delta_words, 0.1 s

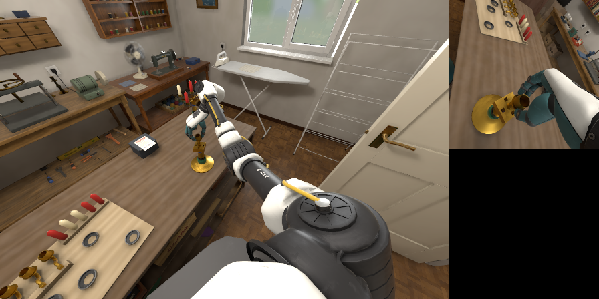R -133 487 557, 0 100 0, -91 0 -42, 27, tips 14 25 125, 24 67 126, 7 66 126, -10 40 66, -21 39 60. Base. Head -37 46. Camera 696, 0 72 69, 100 0 0

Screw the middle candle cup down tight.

R right 1 down 6 near 1 cw 19 close 16t502510498i500498500m500498500r500500499l500500498 B500500500 E500500
